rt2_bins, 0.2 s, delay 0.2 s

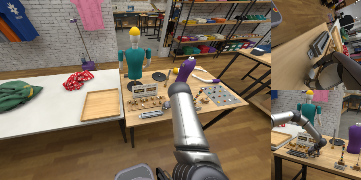R 465 -379 13, 30 -4 -95, 12 99 0, 18, tips 12 18 105, 13 61 105, 6 36 62, -8 34 55. Camera 129 -24 663, 67 -19 -72, -27 -96 0

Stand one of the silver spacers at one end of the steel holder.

0 127 128 127 125 101 129 222 128 128 128 127 128 128 128 128 127 128 128 127
